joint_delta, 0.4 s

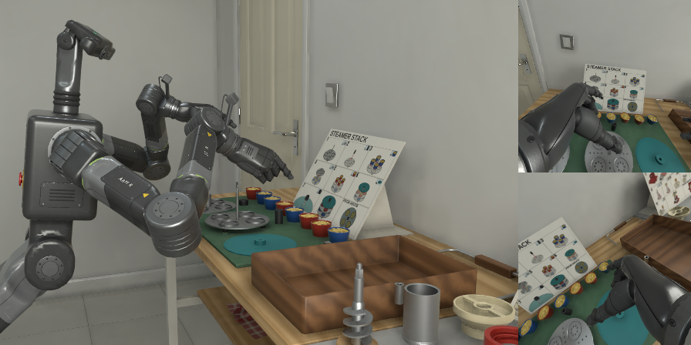R joints 56 60 -27 134 47 -88 122, 498 -235 207, 53 60 -59, 66 -74 -16, 72, tips 15 -12 123, 15 106 124, 6 43 74, -10 40 66, -22 39 59. L joints 72 25 -36 137 35 -103 96, 455 40 285, 39 -65 -65, -92 -30 -25, 72, tips 15 12 123, 15 -105 124, 6 -44 75, -10 -40 66, -21 -39 60. Torso joints 214. Base. Camera -44 -1500 443, 37 91 -17, 93 -38 0

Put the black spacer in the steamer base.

R603499340498462529524499t500500500i500500500m500500500r500500500l500500501 L501500501500501499500499t500500500i500500501m500501501r499500500l500500500 B500500500
